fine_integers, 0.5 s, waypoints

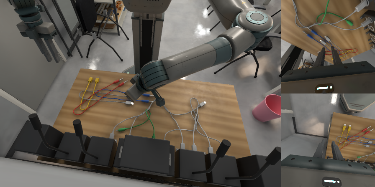R 497 -402 204, 17 0 -99, 0 100 0, 30. L 601 -5 132, -25 -36 -90, 82 -57 0, 27. Base. Camera 933 81 693, -52 -7 -85, -13 99 0
49702,-40188,20378,-3,29700,37,3037,60133,-547,13231,25508,13293,-5803,2662,0,0,0

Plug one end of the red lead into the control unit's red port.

49719,-40180,20425,-4,29706,41,3037,56712,-4027,12388,29721,4442,-6622,2662,-6,-2,0
